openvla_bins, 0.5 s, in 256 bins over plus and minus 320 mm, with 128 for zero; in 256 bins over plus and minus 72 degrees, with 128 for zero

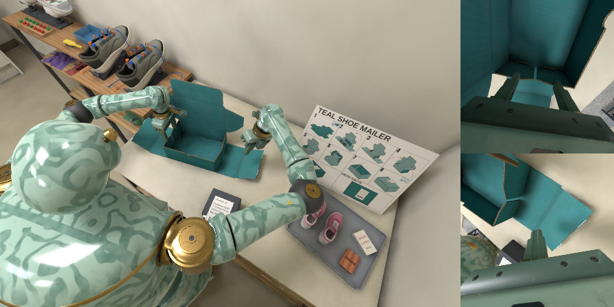R 68 -9 854, -35 57 74, 85 -14 51, 0. L -267 -94 922, -1 52 85, -32 80 -50, 68. Base. Camera 840, 1 -52 -85

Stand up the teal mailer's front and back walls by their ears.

158 142 134 124 154 183 1 128 128 128 128 128 128 159 128 128 128
